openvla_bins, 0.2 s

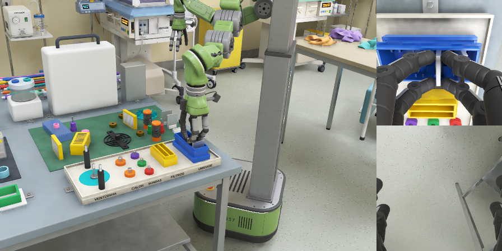R -51 -435 2159, -3 90 43, -32 40 -86, 126, tips 18 -74 147, 18 74 147, -18 74 147, -18 -74 147. L 16 37 1260, -4 90 44, 49 40 -78, 6, tips 19 9 146, 18 -13 146, -18 -11 146, -18 10 146. Base. Camera 650, 3 -90 -43

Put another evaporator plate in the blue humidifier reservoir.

128 128 128 128 128 128 255 128 128 128 128 128 128 128 128 128 128 128 128 128 123 126 128 128 128 34 128 130 128 128 126 128 128 126 128 128 130 128 128 128 128
